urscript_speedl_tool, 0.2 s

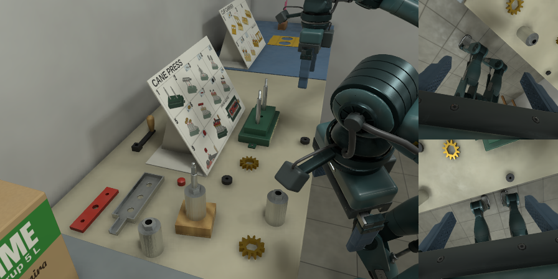R 245 314 780, 0 100 0, 40 0 92, 110. L 175 330 334, 12 95 30, -16 -28 95, 110. Base. Camera 570, -1 55 84, 100 2 0

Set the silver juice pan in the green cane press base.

speedl(in_tool([0.000, 0.000, 0.000, 0.00, 0.00, 0.00]), a=5) # right
rq_move(0) # right
speedl(in_tool([-0.021, 0.097, 0.040, 0.08, -0.05, 0.13]), a=5) # left
rq_move(0) # left
set_base([0.000, 0.000, 0.00])
